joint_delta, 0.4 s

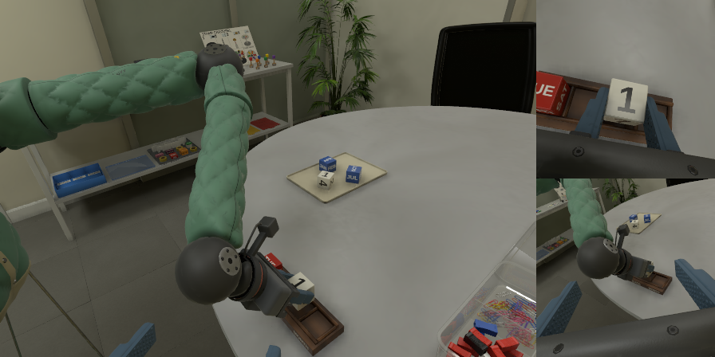R joints 15 40 13 134 -79 75 -23, 579 -274 267, 35 90 -28, 93 -36 1, 110. L joints 96 15 -109 115 -128 100 129, 703 -60 70, 64 32 -70, 45 -89 0, 39. Torso joints 534. Base. Camera 631 -442 535, 8 86 -51, 99 -13 -7

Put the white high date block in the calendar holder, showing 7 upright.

R499500501500501500499500 L485496490494483495507461 B500500500
